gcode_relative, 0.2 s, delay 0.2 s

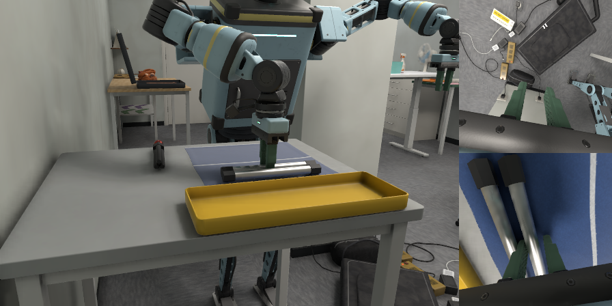R 569 -203 15, 1 -1 -100, -100 7 -1, 26. L 276 647 149, -1 0 -100, 0 -100 0, 29. Base. Camera 1275 -542 275, -91 31 -28, 33 95 1

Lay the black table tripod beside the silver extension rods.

T1 G91 G1 X0.0 Y-0.2 Z8.9
T2 G91 G1 X4.4 Y-5.6 Z-6.9 A0.0 B0.0 C-0.5 S29.2
